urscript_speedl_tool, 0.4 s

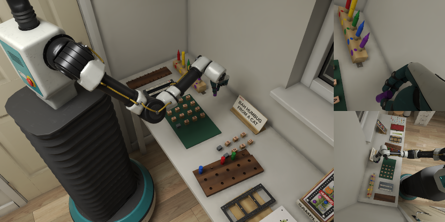R 178 933 981, 0 100 0, 36 0 93, 10, tips 16 33 124, 24 59 125, 6 57 126, -10 43 56, -22 42 51. Base. Camera 1850, -5 74 67, 100 7 0

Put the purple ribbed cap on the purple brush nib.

speedl(in_tool([0.163, 0.201, -0.064, 0.01, 0.00, -0.64]), a=5)
rq_move(255)
set_thumb([0.000, 0.000, 0.000])
set_index([0.000, 0.000, 0.000])
set_middle([0.000, 0.000, 0.000])
set_ring([0.000, 0.000, 0.000])
set_little([0.000, 0.000, 0.000])
set_base([0.000, 0.000, 0.000])
